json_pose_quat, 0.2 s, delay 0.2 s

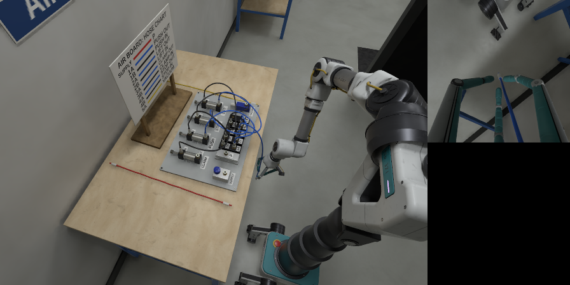R 276 -329 628, 19 1 -98, 95 27 19, 26, tips 0 -20 200, 16 10 200, -17 10 199. Base. Camera 330 331 1841, 18 -53 -83, -95 -31 -1
{"arm": {"position": [0.276, -0.329, 0.628], "rotation": [0.075, 0.603, 0.792, 0.061], "gripper": 0.026, "thumb": [0.000, -0.020, 0.200], "index": [0.016, 0.010, 0.200], "middle": [-0.017, 0.010, 0.199]}, "base": [0.000, 0.000, 0.000]}

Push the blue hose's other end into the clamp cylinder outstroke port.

{"arm": {"position": [0.276, -0.328, 0.622], "rotation": [0.075, 0.603, 0.792, 0.060], "thumb": [0.000, -0.020, 0.199], "index": [0.017, 0.009, 0.199]}}
